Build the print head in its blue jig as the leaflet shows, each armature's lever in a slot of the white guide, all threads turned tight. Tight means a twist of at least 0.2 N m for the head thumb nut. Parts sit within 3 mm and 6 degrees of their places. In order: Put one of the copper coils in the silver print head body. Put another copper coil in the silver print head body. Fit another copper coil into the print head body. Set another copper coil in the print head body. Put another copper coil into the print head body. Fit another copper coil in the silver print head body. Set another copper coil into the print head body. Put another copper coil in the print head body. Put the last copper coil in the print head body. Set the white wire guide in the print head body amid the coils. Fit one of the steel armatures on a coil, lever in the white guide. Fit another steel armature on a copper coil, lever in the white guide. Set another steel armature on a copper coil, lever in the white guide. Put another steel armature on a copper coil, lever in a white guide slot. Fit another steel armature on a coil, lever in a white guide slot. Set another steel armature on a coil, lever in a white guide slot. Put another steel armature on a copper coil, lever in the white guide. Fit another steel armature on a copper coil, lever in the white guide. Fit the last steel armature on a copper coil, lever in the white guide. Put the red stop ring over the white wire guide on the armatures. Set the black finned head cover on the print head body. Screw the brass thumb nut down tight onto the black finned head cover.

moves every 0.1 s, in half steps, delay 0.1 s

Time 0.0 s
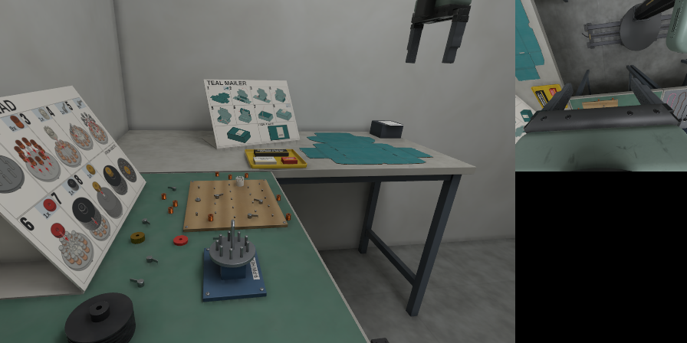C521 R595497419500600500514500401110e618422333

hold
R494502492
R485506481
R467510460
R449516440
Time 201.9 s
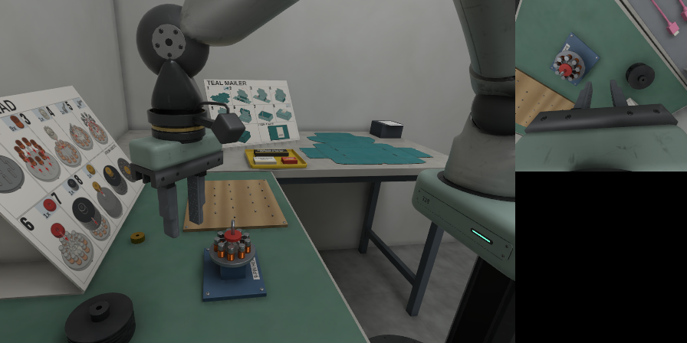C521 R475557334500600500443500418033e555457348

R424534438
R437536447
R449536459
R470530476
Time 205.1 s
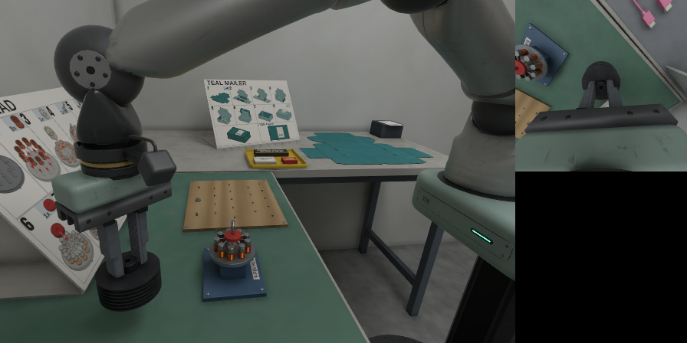C521 R464561325499600500443499418021e547470346

R573446561
R576450562
R576460562
R567480558
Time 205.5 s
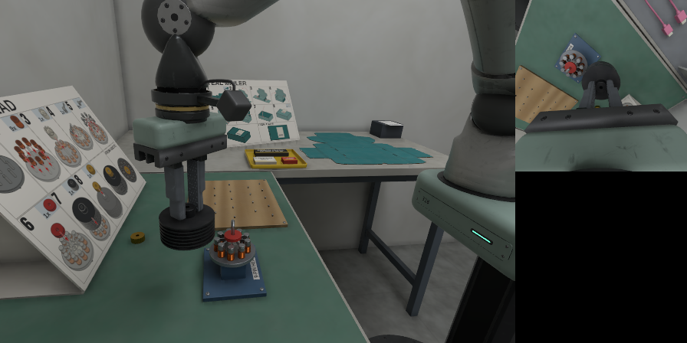C521 R481549338499600500443499418021e561450351

R556500547
R533512529
R512516512
R501514502
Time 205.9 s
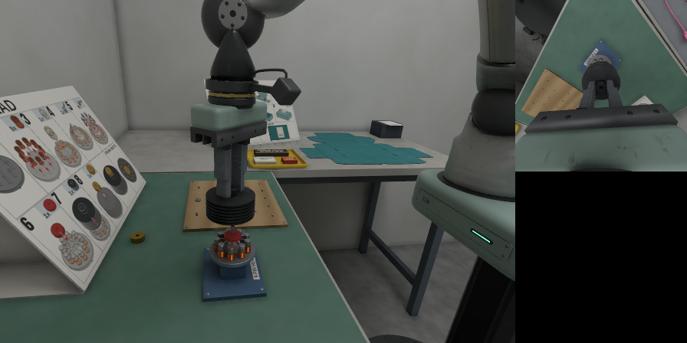C521 R493548348500600500443499418021e569441357

R500506500
hold
R500500500
hold
hold
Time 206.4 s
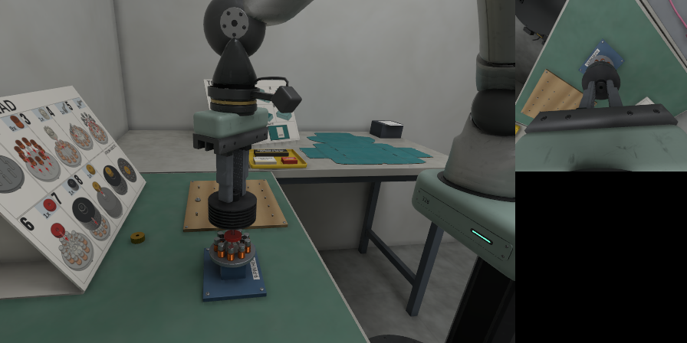C521 R493550349500600500443500418021e568441356

hold
R502510499
R502522499
R500530500
R500528500
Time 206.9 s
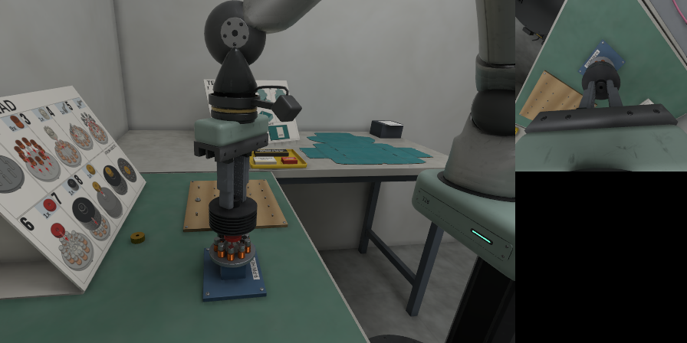C521 R493553349500600500443500418021e567442356

R500522500
R500514500
R500510500
R500508500
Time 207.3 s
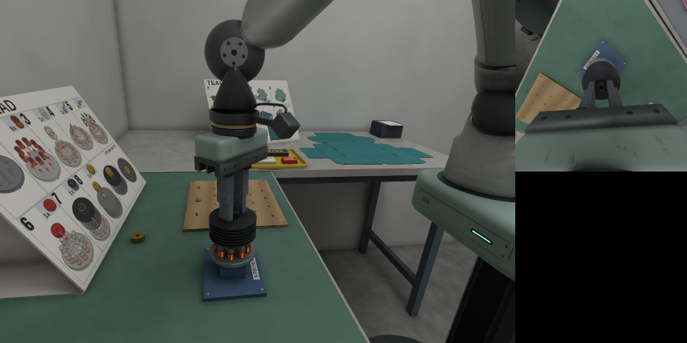C521 R493558349500600500443500418021e565444355

R500506500
R500506500
hold
hold
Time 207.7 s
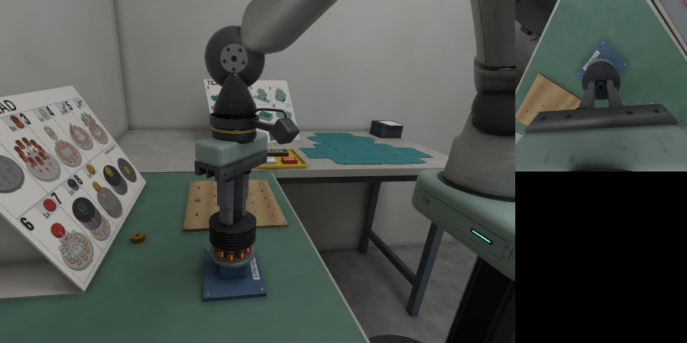C521 R493559349500600500443500418021e564445355

hold
R500506500
R500512500
R500520500
R500522500
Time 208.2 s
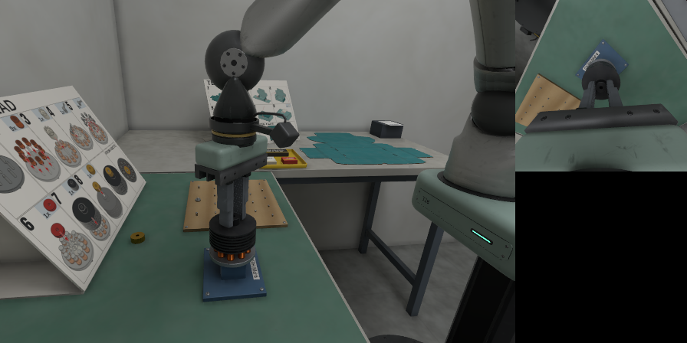C521 R493561349500600500443500418021e564445355

R500518500
R500510500500500500510
R500504500500500500506
hold
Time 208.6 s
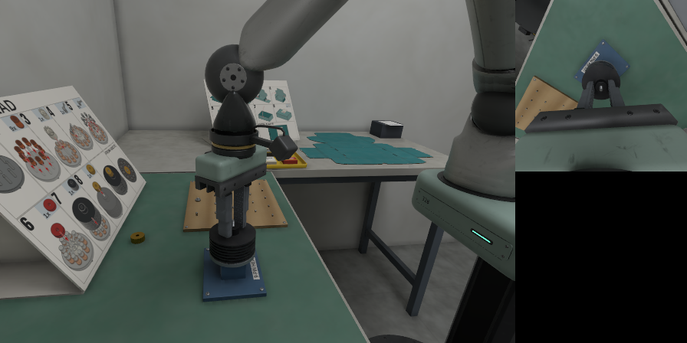C521 R493565349500600500443500418031e562447354

hold
hold
hold
R500482500500500500509
R498468501500498500500
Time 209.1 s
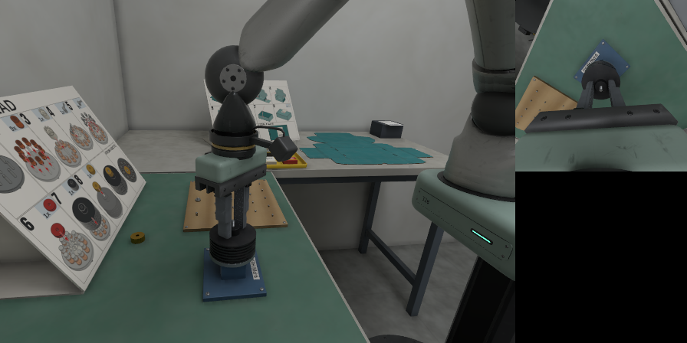C521 R493565349500600500443500418027e562447354

R491472504500486500500
R482486508500472500500
R476496511500466500500
R474500511500464500500
